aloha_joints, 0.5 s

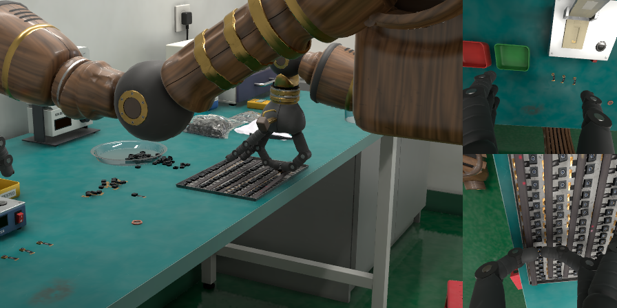R joints 7 27 100 27 -103 4, 488 -386 16, 5 0 -100, 100 2 5, 3, tips 0 -12 129, 23 105 127, 0 9 131, -23 96 135. L joints 50 0 59 0 -109 90, 699 237 137, 0 0 -100, 0 -100 0, 126, tips 0 76 145, 23 -74 147, 0 -74 147, -23 -74 147. Torso joints 733. Camera -157 994 485, 46 -84 -28, -88 -48 0
[0.876, 0.000, 1.022, 0.000, -1.897, 1.571, 1.00, 0.000, 0.076, 0.145, 0.023, -0.074, 0.147, 0.000, -0.074, 0.147, -0.023, -0.074, 0.147, 0.125, 0.467, 1.743, 0.478, -1.801, 0.064, 0.02, 0.000, -0.012, 0.129, 0.023, 0.105, 0.127, 0.000, 0.009, 0.131, -0.023, 0.096, 0.135, 0.733]

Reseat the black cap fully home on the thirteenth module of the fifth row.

[0.876, 0.000, 1.021, 0.000, -1.897, 1.571, 1.00, 0.000, 0.076, 0.145, 0.023, -0.074, 0.147, 0.000, -0.074, 0.147, -0.023, -0.074, 0.147, 0.121, 0.463, 1.735, 0.473, -1.791, 0.059, 0.00, 0.000, -0.009, 0.127, 0.023, 0.106, 0.125, 0.000, 0.005, 0.129, -0.023, 0.099, 0.132, 0.733]
